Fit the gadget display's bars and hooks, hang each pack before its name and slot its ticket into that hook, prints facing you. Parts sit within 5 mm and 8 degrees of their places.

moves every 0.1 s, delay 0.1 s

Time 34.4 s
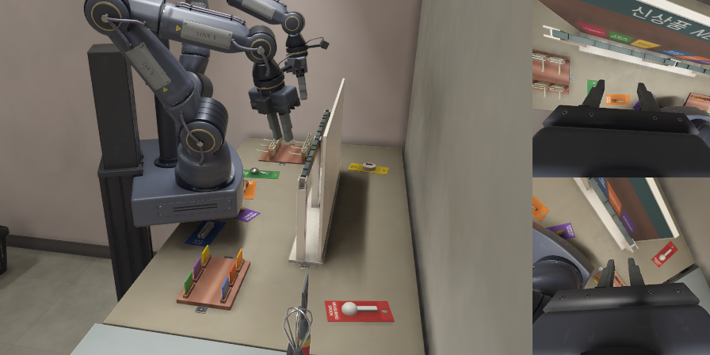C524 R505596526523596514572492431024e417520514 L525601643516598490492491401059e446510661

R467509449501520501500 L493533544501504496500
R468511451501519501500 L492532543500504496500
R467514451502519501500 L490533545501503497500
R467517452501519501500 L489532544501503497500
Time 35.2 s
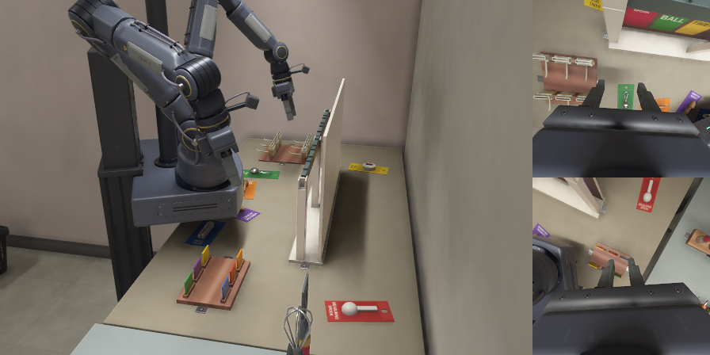C524 R478608487528596506526499403024e404526529 L517629680526596489481494402059e451514669

R464527457500520502500 L480531542502501497500
R463528458500520502500 L478530542502501496500
R465527460500519501500 L477529540502501496500
R466526463499518502500 L475530540502501496500
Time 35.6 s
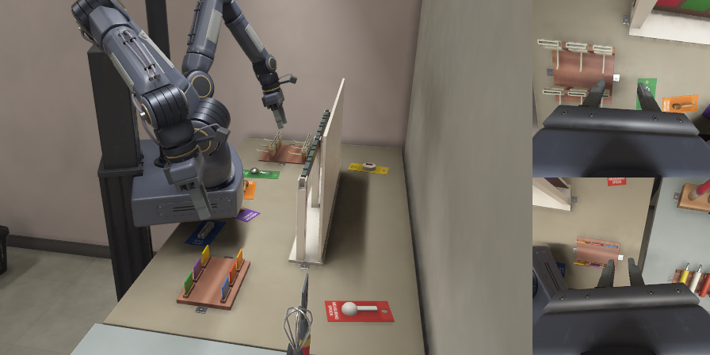C524 R464618470528596500499501400024e407524526 L509641697530595491480497402059e454520679

R472522470499515502500 L478531533502501497500
R481515479499510502500 L484532523
R489508488499505502500 L492529512501500499500
R495503494499502501500 L497522505
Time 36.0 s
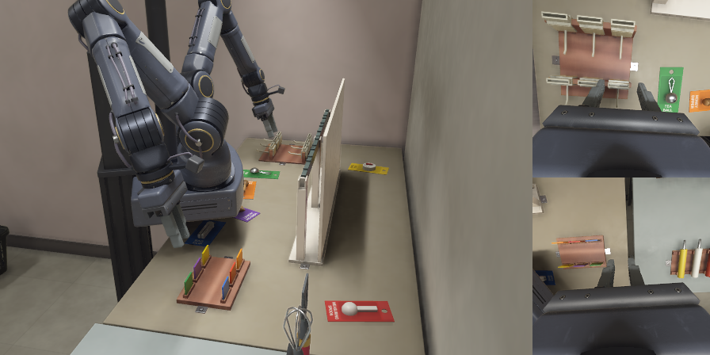C524 R454626460526596495480501402024e408525519 L501655710533594492479499402059e451529692

R499501498 L499513501
hold
L500501499
hold
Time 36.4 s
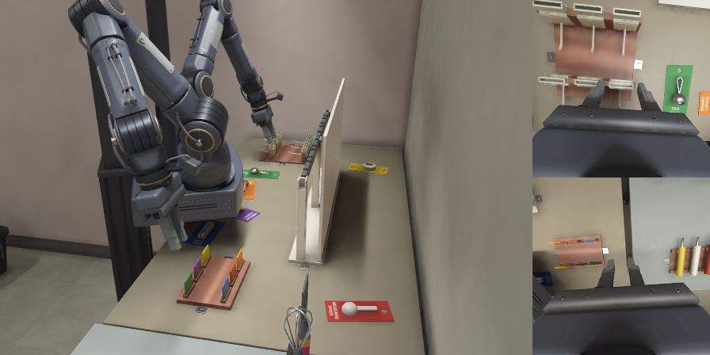C524 R453627459526597494480500402024e408525518 L501660710534594493479500402059e452534697

hold
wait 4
L499504500
L499509501500499500500
L499511500
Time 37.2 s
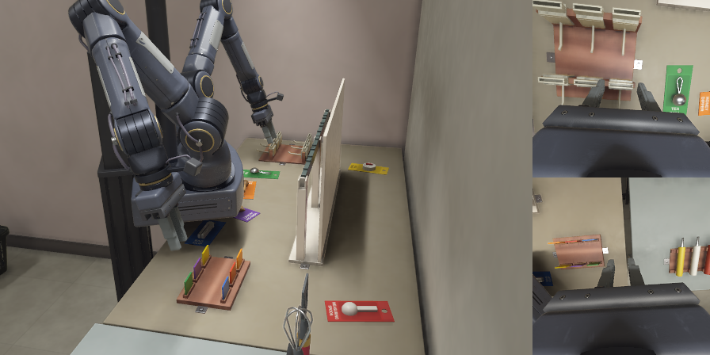C524 R453627459525597494480500402024e408524518 L501660710534594493479500402059e452535697

L500510500
hold
L500502500500500500471
hold
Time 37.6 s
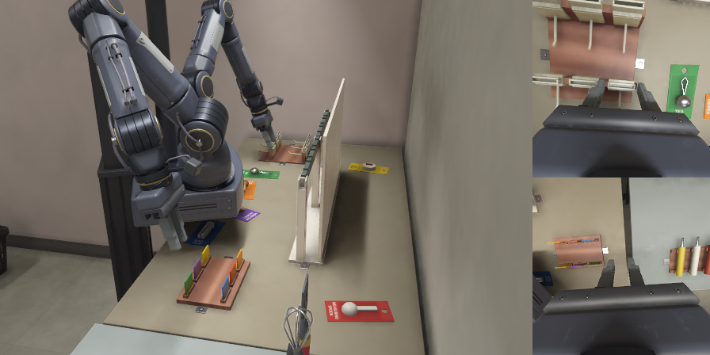C524 R453627459525597494480500402024e408525518 L501665710534594493480500402059e452538700

L500501500
hold
hold
hold
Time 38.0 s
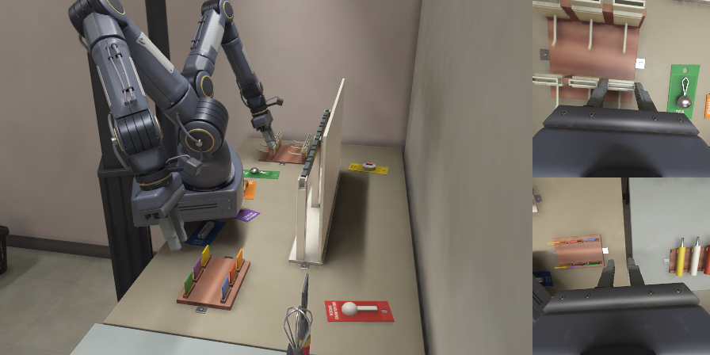C524 R453627459525597494480500402024e408525518 L501665711534594493480500402050e452538700

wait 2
L499493499
L500485499
L501474498
L502468494
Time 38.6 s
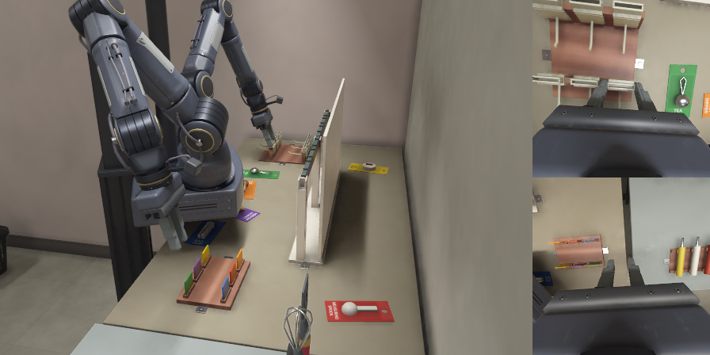C524 R453627459525597494480500402024e408525518 L500662710534594493480500402049e452536699

L507467481500501501500
L512472468499502503500
L515474458498502503500
R500500500 L516473454498502503500
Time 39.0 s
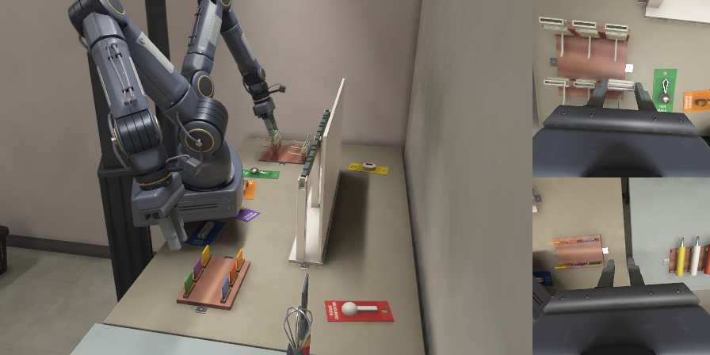C524 R453627459525597494480500402024e408524518 L503650703532594492479499402049e452526688

L516473452
L515474451498501502500
L513475450498501502500
L513474450
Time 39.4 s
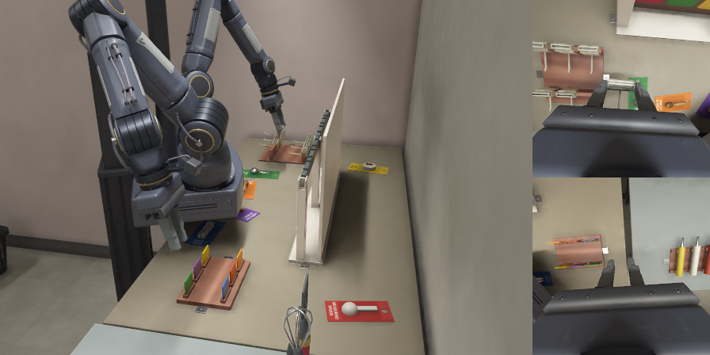C524 R453627459525597494480500402024e408524518 L509639684529595490477496403049e453518675

L512475449499501501500
L511476449498501501500
L510476449
L509476448
